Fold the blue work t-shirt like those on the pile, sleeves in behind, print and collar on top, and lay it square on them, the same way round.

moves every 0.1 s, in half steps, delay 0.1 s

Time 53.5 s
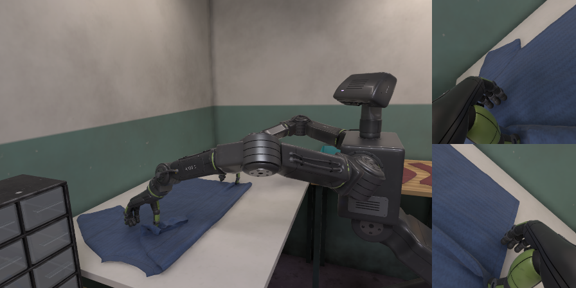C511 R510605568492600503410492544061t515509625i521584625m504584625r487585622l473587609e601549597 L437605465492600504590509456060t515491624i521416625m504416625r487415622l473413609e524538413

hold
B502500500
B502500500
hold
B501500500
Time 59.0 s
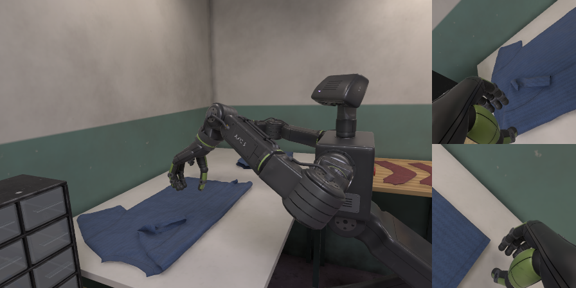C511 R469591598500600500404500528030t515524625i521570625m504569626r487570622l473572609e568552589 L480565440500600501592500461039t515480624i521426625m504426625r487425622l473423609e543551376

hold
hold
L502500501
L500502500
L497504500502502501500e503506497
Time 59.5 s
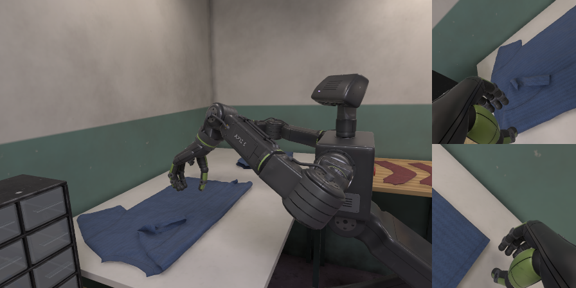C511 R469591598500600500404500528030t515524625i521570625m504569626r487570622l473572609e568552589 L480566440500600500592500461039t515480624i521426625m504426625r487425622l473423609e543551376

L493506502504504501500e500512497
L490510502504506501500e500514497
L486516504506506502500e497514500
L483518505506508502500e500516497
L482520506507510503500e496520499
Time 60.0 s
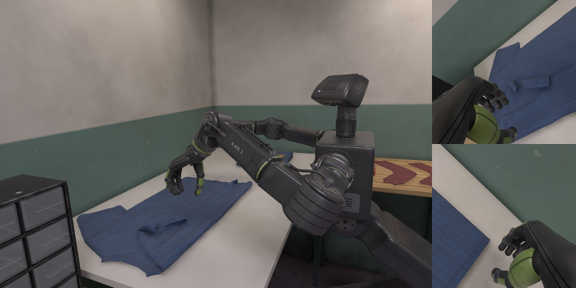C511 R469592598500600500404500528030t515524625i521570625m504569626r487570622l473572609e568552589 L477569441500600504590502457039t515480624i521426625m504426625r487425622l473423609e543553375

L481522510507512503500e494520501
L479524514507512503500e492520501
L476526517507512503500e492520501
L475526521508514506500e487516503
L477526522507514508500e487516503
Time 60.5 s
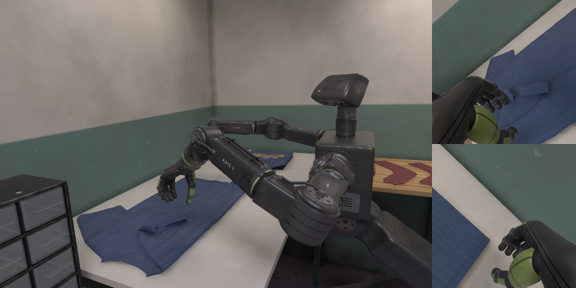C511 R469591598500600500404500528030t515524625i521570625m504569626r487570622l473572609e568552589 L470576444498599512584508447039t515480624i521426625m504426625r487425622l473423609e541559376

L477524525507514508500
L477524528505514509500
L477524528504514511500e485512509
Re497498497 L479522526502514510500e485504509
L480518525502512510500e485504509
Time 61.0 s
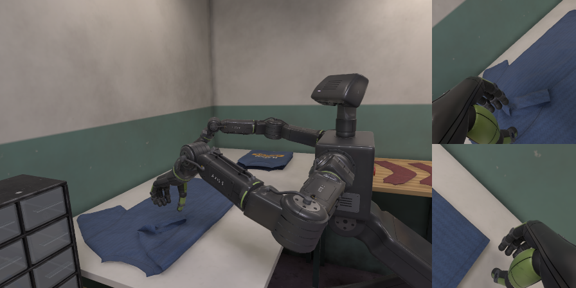C511 R469591598500600500404500528030t515524625i521570625m504569626r487570622l473572609e568552589 L463584451492598517576517437039t515480624i521426625m504426625r487425622l473423609e537563378

Re500502497 L480516528501512511500e484502510
L483518525500510510500e485502509
Re500500497 L486512520501508508500e488498508
L489510517499508507500e489500507
L490504512499506507500e492500507
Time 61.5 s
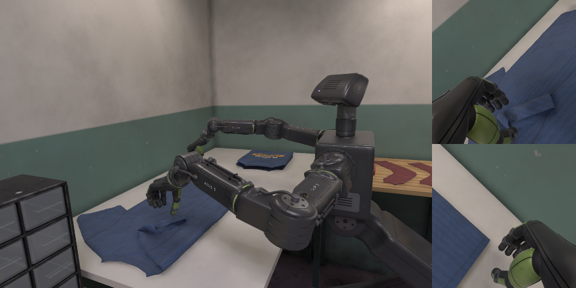C511 R469592598500600500404500528030t515524625i521570625m504569626r487570622l473572609e568552589 L457588458485597519567525430039t515480624i521426625m504426625r487425622l473423609e533564381

L495504509499504504500e492500504
L498502506e494500501
L499500504499502502500e497500500
hold
hold
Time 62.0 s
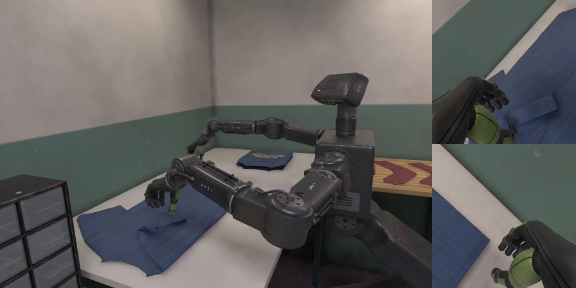C511 R469591598500600500404500528030t515524625i521570625m504569626r487570622l473572609e568551589 L456590459483597519565526428039t515480624i521426625m504426625r487425622l473423609e532564381

L504508501t500504500i500496500m500496500r500497500l500497500
L504518501t500510500i500490500m500490500r500490500l501493500
L504522501t500510500
L503520503l500496500
L503520503l499496500
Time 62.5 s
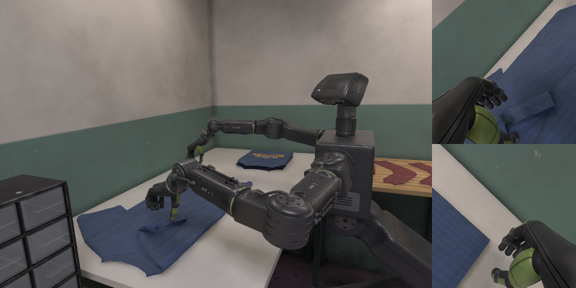C511 R469591598500600500404500528030t515524625i521570625m504569626r487570622l473572609e568551589 L456594459483597519565525428058t515490624i521417625m504416625r487416622l473416609e533564381

L503520505502500501500
L503520505
L503518503
L502518504
L502518507
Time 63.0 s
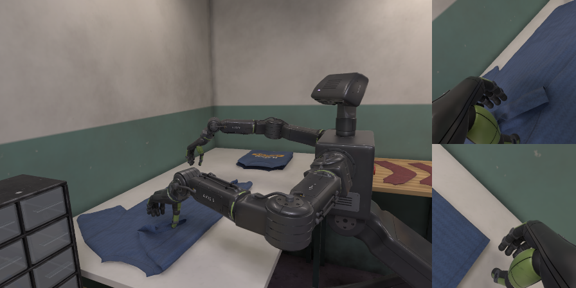C511 R469591598500600500404500528030t515524625i521570625m504569626r487570622l473572609e568551589 L456600460483597519565526428059t515491624i521416625m504416625r487415622l472413609e533565381

L500518510
L494514513
L491508518
L488500521
L487498523
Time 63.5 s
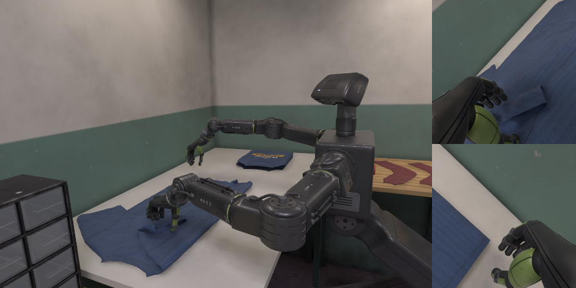C511 R469591598500600500404500528030t515524625i521570625m504569626r487570622l473572609e568551589 L454604464483597519565526428060t515491624i521416625m504416625r487415622l472413609e529566383

L487496523
L487496523
L488496521
L487496523
L487496523
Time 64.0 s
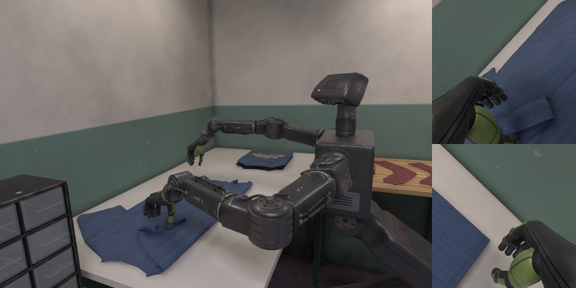C511 R469591598500600500404500528030t515524625i521570625m504569626r487570622l473572609e568551589 L449604470483597519565526428060t515491624i521416625m504416625r487415622l472413609e524568388

L487498523
L487498523
L487496523
L487496523
L488498521
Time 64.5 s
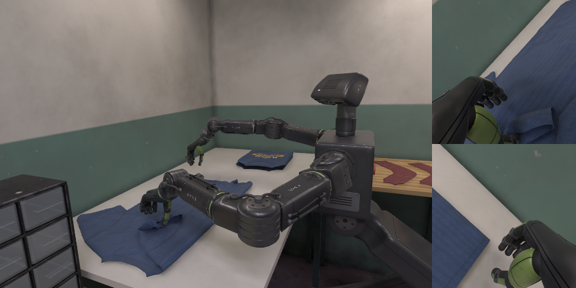C511 R469591598500600500404500528030t515524625i521570625m504569626r487570622l473572609e568551589 L445604476483597519565526428060t515491624i521416625m504416625r487415622l472413609e519570394

L488498521
L487498523
L487496523
L487496523
L487496523
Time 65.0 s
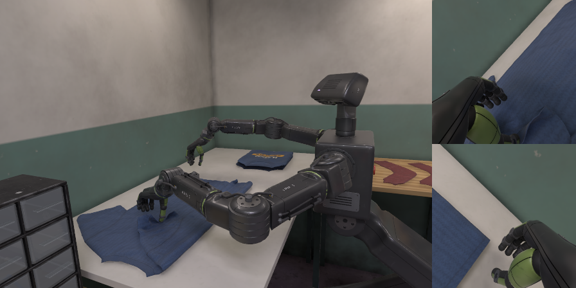C511 R469591598500600500404500528030t515524625i521570625m504569626r487570622l473572609e568551589 L441604481483597520565526428060t515491624i521416625m504416625r487415622l472413609e516571398

L487498523e484496523
L487498523
L488496521
L487498523
L487496523
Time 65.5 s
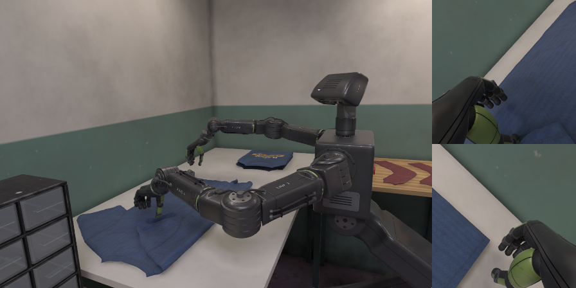C511 R469591598500600500404500528030t515524625i521570625m504569626r487570622l473572609e568551589 L437604487483597520565526428060t515491624i521416625m504416625r487415622l472413609e512571404

L487496523
L488496521
L488496521
L488490518
L487482516
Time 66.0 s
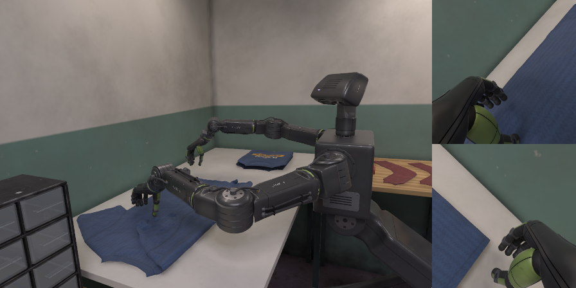C511 R469591598500600500404500528030t515524625i521570625m504569626r487570622l473572609e568551589 L433604493483597520565526428060t515491624i521416625m504416625r487415622l472413609e508571411

L487470513
L487460510
L488460506
L489462504
L492470501
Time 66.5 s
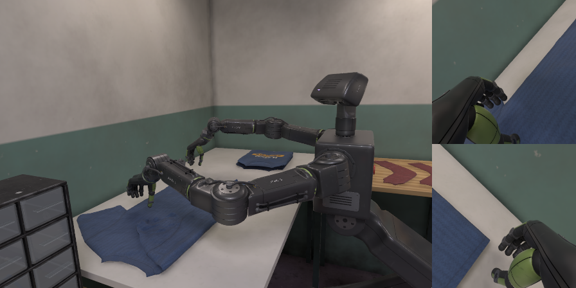C511 R469591598500600500404500528030t515524625i521570625m504569626r487570622l473572609e568551590 L429596495483597520565526428060t515491624i521416625m504416625r487415622l472413609e506569417

L493476499
L497486500
hold
hold
B501503498
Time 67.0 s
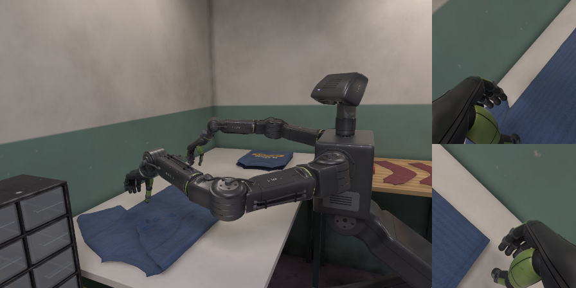C511 R469591598500600500404500528030t515524625i521570625m504569626r487570622l473572609e568551590 L427592495483597520565526428060t515491624i521416625m504416625r487415622l472413609e505567419

B504513493
B507526485
B511539478
B514548473
B516554470
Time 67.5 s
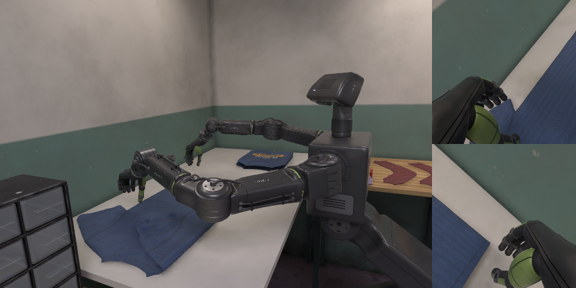C511 R465591596500600500406500534030t515524625i521570625m504569626r487570622l473572609e563551580 L417592496484597521560526424060t515491624i521416625m504416625r487415622l472413609e489567414

B516555469
R504498501 B516552470
B514545473
B510536479
B506524486
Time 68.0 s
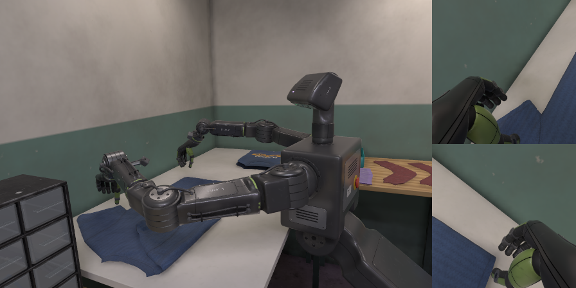C511 R456592591500600500410500544030t515524625i521570625m504569626r487570622l473572609e554551567 L398593497487597522552526419060t515491624i521416625m504416625r487415622l472413609e462567409

B503510494
hold
hold
hold
L498500496500498500500
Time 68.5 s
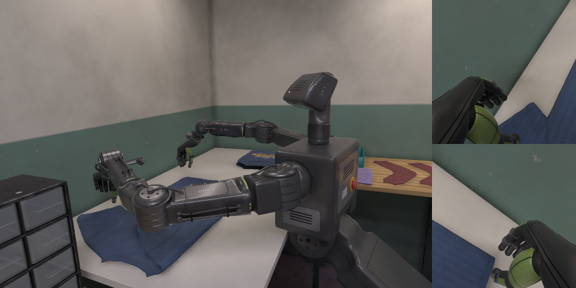C511 R457591592500600500410500545030t515524625i521570625m504569626r487570622l473572609e553551566 L398592498486597522551526418060t515491624i521416625m504416625r487415622l472413609e460567408

hold
hold
hold
hold
hold
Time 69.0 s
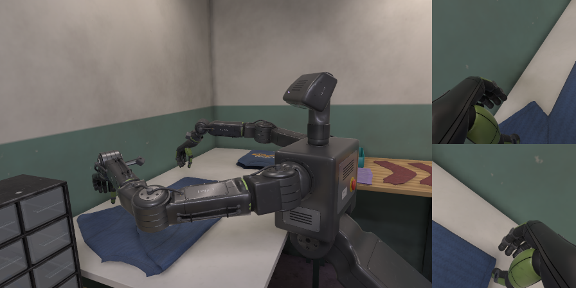C511 R456592591500600500410500545030t515524625i521570625m504569626r487570622l473572609e553551565 L397592498486597522552526418060t515491624i521416625m504416625r487415622l472413609e460567408

R503502500 L498498499498494499500t500494500i500505500m500505500r500505500l500505500
R503508500 L493498497497490497500l500510500
R503514500 L490498497495486496500t500494500i500505500m500505500r500505500l500504500
R503514500 L488500496494482495500t500496500i500505500m500505500r500505500l500504500
R502516501 L485502493494480495500t500496500i500505500m500505500r500505500l500503500
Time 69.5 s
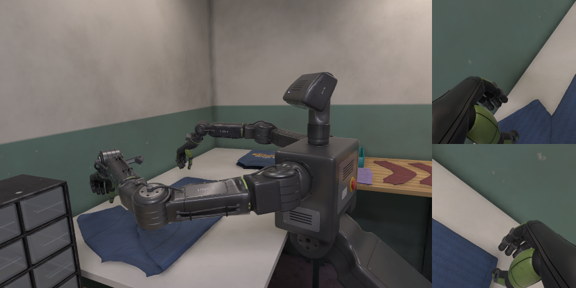C511 R456594591500600500410500545030t515524625i521570625m504569626r487570622l473572609e553552566 L395593497487598518560522423047t515484624i521422625m504422625r487421622l472420609e459566410

R502518501 L482504493492478494500t500496500
R503520500502498501500 L481506495492478494500t501490499i500505499m500503499
R504520501 L478508495492478494500t500499500i500501500m500501500
R503520503500500503500 L477512494493476492500i500499500
R502520501 L477514494492476494500
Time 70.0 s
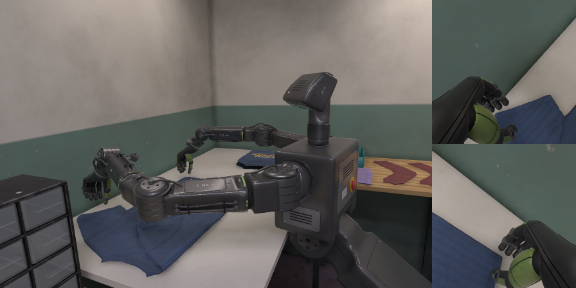C511 R456600592500600500410499544030t515524625i521570625m504569626r487570622l473572609e553555566 L389595495491599509575513435036t515478624i521427625m504426625r487425622l472423609e459564416

R501520498 L477516494492476494500
R501520498 L478518495492478494500
R503518500 L478524495494484495500
R503514500 L480530496495488493500
R503512500 L483534496495492493500
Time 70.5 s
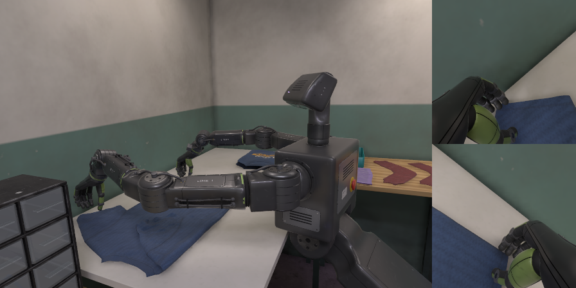C511 R456606592499600500410499544030t515524625i521570625m504569626r487570622l473572609e554558567 L382603493498600502587503451040t515481624i521426625m504426625r487425622l472423609e459564428

R503510500502498501500 L487532497497494495500
L494518498498496499500
hold
R503498500
hold
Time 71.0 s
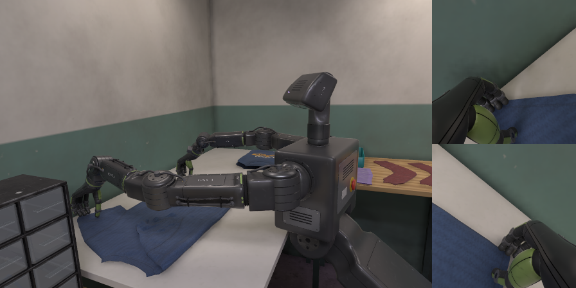C511 R455607592498600501410498543030t515524625i521570625m504569626r487570622l473572609e554559567 L380607492500600500588500453040t515481624i521426625m504426625r487425622l472423609e460565432

L503498500
R503500500 L503500500
R503502500 L503502500
R503504500 L503502500
L504502501
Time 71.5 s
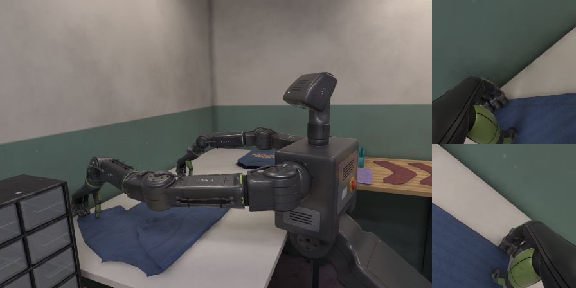C511 R455608592498600501410498543030t515524625i521570625m504569626r487570622l473572609e554559567 L380608492500600500588500453040t515481624i521426625m504426625r487425622l472423609e460565432

L504504501
R503506500t500500499 L502504501
L502504501
L503504500m500499500
L503504500
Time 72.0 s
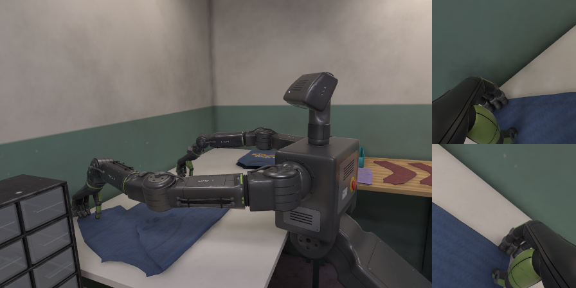C511 R455608592498600501410498543030t515524624i521570625m504569626r487570622l473572609e554559567 L380609492500600500588500453040t515481624i521426625m504427625r487425622l472423609e460566433

Rt501503500i500499500m500498499r500495500l500495500
Rt501510498i499495499m500496498 L503506500
Rt502517496i499492498m500495498 Li500500501
Rm500496499r500498500l500498500
Rt500506499i500497500r500498500l500498500 Lm500498501
Rt499498502i500500501m500499501r500497500l500497500
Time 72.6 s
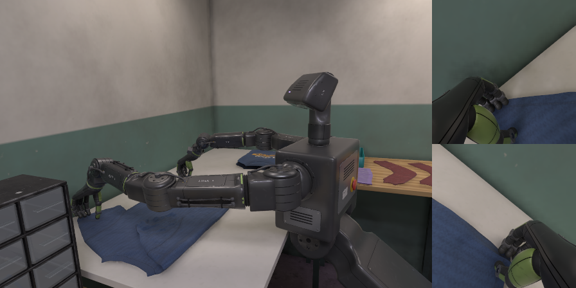C511 R456608592498600501410498543011t517538621i520563623m504564624r487565622l472567609e553559567 L380609493499600500588501453040t515481624i521426625m504426625r487425622l472423609e460566433

R503500500t499494502i500501501r500497500l500497500 Li501498500
Rt499494502m500499501r500497500l500497500
Rr500497500l500497500 Lt501499500
Lt501495500i500504500m500505500r500505500l500504500
R504504498t500503500i500498500m500498500 L505504497i500505500
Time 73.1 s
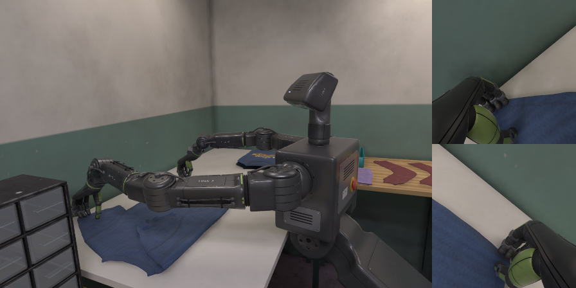C511 R455608592498600501410498543013t516535622i520563624m504563625r487560622l472562609e554559567 L380609493499600501588501453040t515481624i521426625m504426625r487425622l472424609e460566432

R507504498t501509498i500494499m500496499 L508504496m500505500r500505500l500505500
R510504498t501510497m500496499 L509506495t500496500i500505500m500505500r500505500l500505500
R510504498t501508497i500495498m500496499r500498500l500498500 L509506495i500505500m500505500r500505500l500505500
R510504498t500506498i500496499m500497500 L509504495t500497500i500505500m500505500r500505500l501506500
R510504498r500498500l500498500 L509504495t500497500i500505500m500505500r500505500l501506500
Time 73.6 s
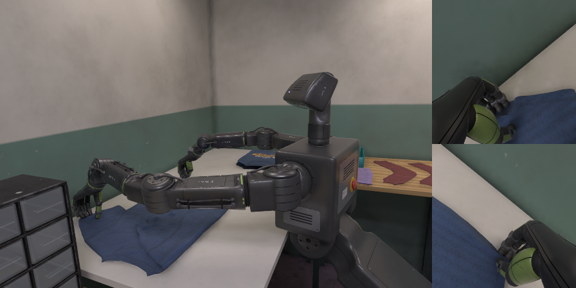C511 R456608591498600501410498543002t516542621i520558623m504559624r487559622l472561609e555559568 L381609492499600501588501453027t515475624i521433625m504433625r487433622l472431609e459567430

R510504498 L508506496t500497500i500505500m500505500r500505500l500506500
R510504498t500506498i500495499m500497500r500498500l500499500 L508506496t500497500i500505500m500505500r500505500l500506500
R510506498l500499500 L511506496t500496500i500505500m500505500r500505500l500506500
R510506498t500507498l500498500 L509506495i500505500m500505500r500505500l500506500
Ri500494498m500497499r500499500 L509506495t500496500i500505500m500505500r500506500l500506500
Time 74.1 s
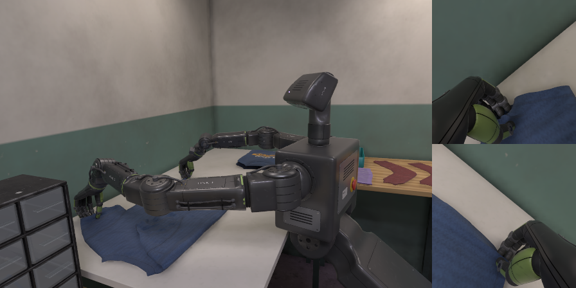C511 R458608590498600501410497543001t516542621i521558624m504557624r487556622l472558609e557559570 L382609491499600501588501453012t515469624i521441625m504442625r487442622l472441610e459567427

Rr500499500 L509506495t500496500i500505500m500505500r500506500l500506500
Rt501508497m500496499 L509506495t500496500i500505500m500505500r500506500l500506500
Rr500499500l500499500 L509506495t500496500i500505500m500505500r500506500l500505500
Lt500496500i500505500m500505500r500505500
Lt500495500i500506499m500505500
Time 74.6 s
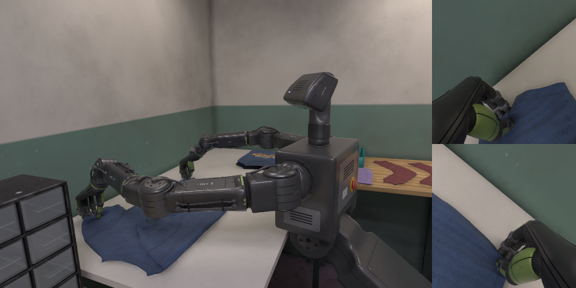C511 R458608590498600501410497543000t516542622i521558624m504557624r487554622l472556609e557558570 L384609490499600501588501453001t515465624i521448626m504449626r487451622l472450610e459567425

Lt500493500
Lt500494499m500502499
Lt501486496i499508497m500504498
Lt502479493i498512496m501507497
Lt502478492i498513495
L503506497
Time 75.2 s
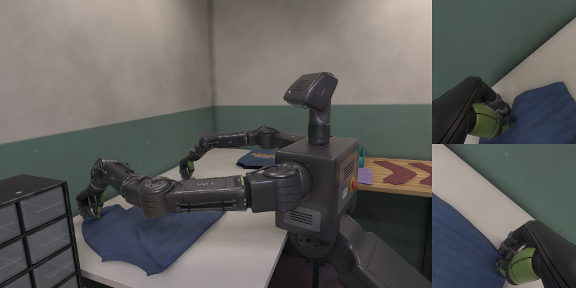C511 R458608590498600501410497543000t516542622i521558624m504557624r487554622l472556609e557558570 L384609490500600500588501453000t515464626i521449626m505451626r487453622l472451610e459567425

Lt502478492
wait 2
R504504498498502499500 L503498500
R504500498497502497500 L503492500498500499500
R506496499 L504484498m500507496
R506492499 L504476498
R506486499i500493498 L507468498
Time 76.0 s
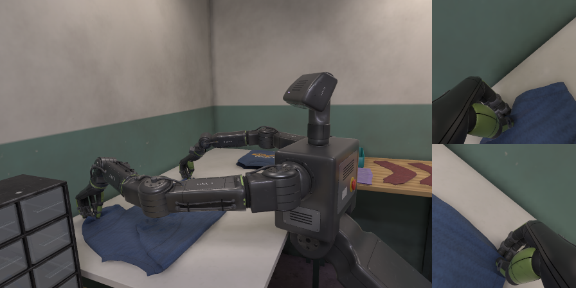C511 R458608590499600500410499544000t516542622i521558624m504557625r487554622l472556609e557558570 L384608490500600500588499453000t515464626i521449626m505451626r487453622l472451610e459566425

R506482499 L510464498
R507480498502500501500r500499500 L513462493
R508480496t500509497m501496499 L516460493
R511480496500500503500l500499500 L520458491
R514480496500500503500 L524458489502500501500
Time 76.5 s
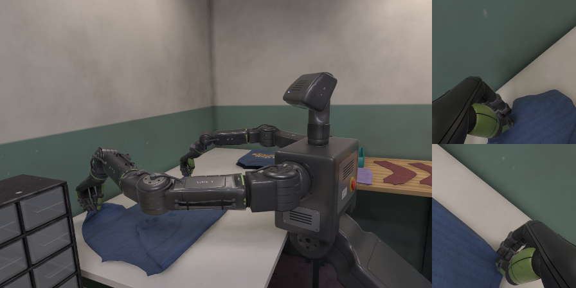C511 R460604590498600501410498544000t517542622i521557624m504557625r487553622l472556609e560555571 L387598489500600500588500453000t515464626i521449626m504452626r487453622l472451610e459562421

R514478496500500503500t500510497i499493498m500495498r500499500 L529458487
R515480494502500504500 L531460487
R516482493502500504500t500510496l501499500 L535464485500500500500
R519484492502500504500i500491497m500494498r500499500 L538466482
R519482492502500504500t500511496 L541468482502500501500e506486461
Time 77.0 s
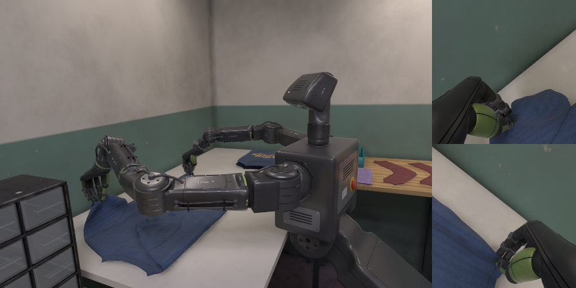C511 R463599588495600502410495544000t516542622i521558625m504557625r487552622l472555609e564553574 L394589485499600500588501453000t515464626i521449626m504452626r487453622l472451610e459560414

R519484492502500504500l500499500 L544470481e507486459
R520486491502500504500 L546476478502500501500e506496464
R522488492502500504500r500499500 L546478478e506500467
R522492492502500504500l500499500 L549482478499498502500e508500468
R520488491501500506500 L549482478500498503500e509494466
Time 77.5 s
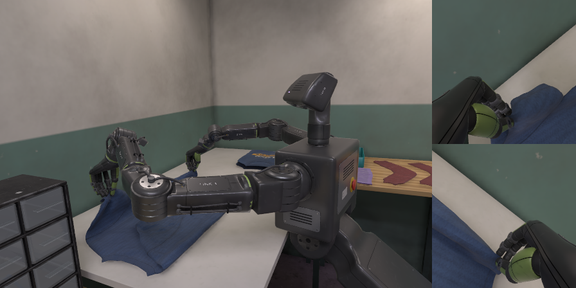C511 R467596586492600504411491544000t516542623i521557625m504556626r487551622l473553609e570551577 L405583480498600501588503453000t515464626i521449626m504452626r487453622l472451610e461559403

R524496489502500504500i499491497 L549490478
R523492490503500505500 L549490478502500501500
R523498490502500504500m501494497 L550496476
R522498489501500506500 L550500476
R522500489502500504500 L549504478502500501500
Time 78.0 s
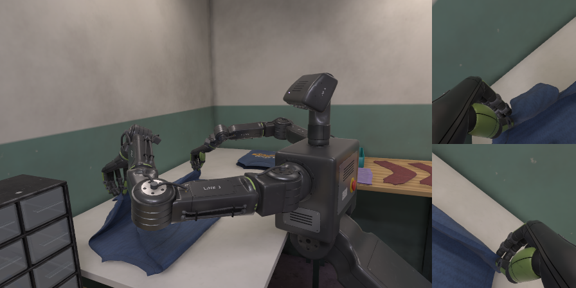C511 R473595583487599507411485544000t516542623i521557625m504556626r487551622l472553609e579550581 L419580473496600502589505454000t515464626i521449626m504452626r487453622l472451610e465559391

R522502489502498504500 L548506479
R520502491502500504500 L545510480
R519504492502500504500 L541512482500500500500
R517506495502500504500 L534514484
R514506496 L530512486
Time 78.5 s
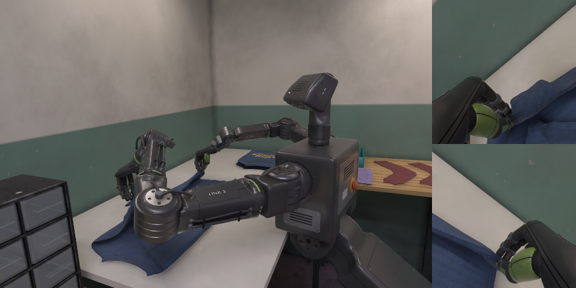C511 R478596581483598508412481543000t516542623i521557625m504556626r487551622l472553609e583551582 L430583468494600503589506454000t515464625i521449626m504452626r487453622l472451610e468560384

R511504496500500503500 L524510489500500500500
R508502496 L519508492
L511504496
R503500500
hold
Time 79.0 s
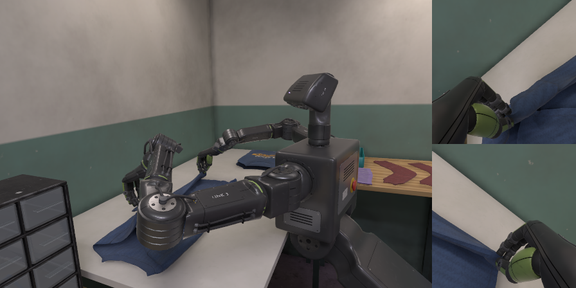C511 R480597580481598509412479543000t516542623i521557625m504556626r487551622l472553609e585552583 L435586465494600503589506455000t515464625i521449626m504452626r487453622l472451610e470561380

R503498500
hold
R503496500502500501500
hold
hold
